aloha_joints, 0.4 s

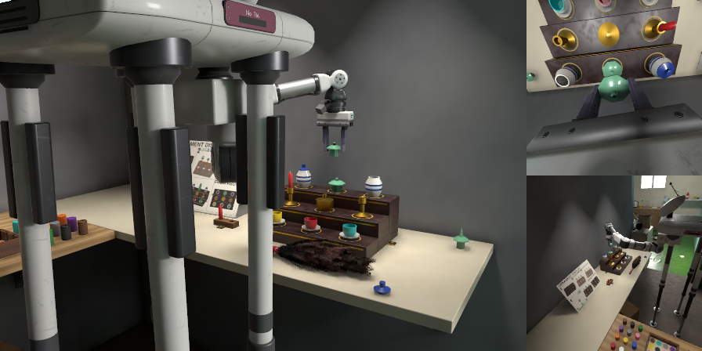R joints -44 106 80 86 75 101 132, 788 -11 284, 0 1 -100, -6 100 1, 47. Torso joints 646. Base. Camera -569 -579 485, 83 52 -20, 53 -85 -2
[-0.760, 1.848, 1.397, 1.493, 1.307, 1.763, 2.300, 0.43, 0.646, 0.000, 0.000, 0.000]

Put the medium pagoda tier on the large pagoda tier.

[-0.766, 1.848, 1.394, 1.496, 1.306, 1.762, 2.301, 0.34, 0.646, 0.005, -0.029, -0.060]
